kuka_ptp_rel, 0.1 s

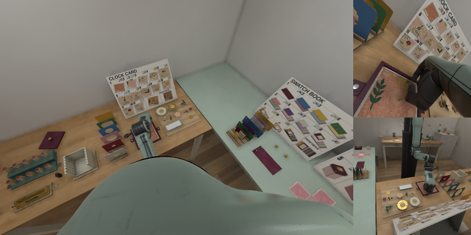R joints -7 3 104 -15 -66 8, 612 30 17, 8 -15 -99, 100 -5 9, 4, tips 22 40 128, 24 73 130, 8 52 89, -14 48 80. Torso joints 664. Base. Camera 98 -21 832, 53 -17 -83, -30 -96 0

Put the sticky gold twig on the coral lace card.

PTP_REL {A1 0.87, A2 -0.14, A3 0.28, A4 2.27, A5 0.10, A6 -1.62}
GRIP(13.0)
SET_thumb({thumb_x 0.0, thumb_y -4.0, thumb_z 0.0})
SET_index({index_x -1.0, index_y 3.0, index_z 0.0})
